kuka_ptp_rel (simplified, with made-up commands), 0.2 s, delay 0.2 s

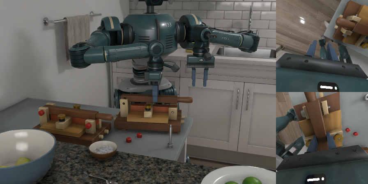R joints 81 34 -82 113 -96 95 14, 394 -95 121, 0 1 -100, 91 -42 0, 30. L joints 84 33 -76 112 89 -102 -124, 400 101 168, 0 0 -100, -37 -93 0, 35. Torso joints 405. Base. Camera 1537 -494 543, -91 26 -31, 27 96 -1

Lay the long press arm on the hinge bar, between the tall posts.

R: PTP_REL {A1 -0.24, A2 -0.01, A3 -0.18, A4 0.01, A5 -0.30, A6 -0.20, A7 0.02}
R: GRIP(24.9)
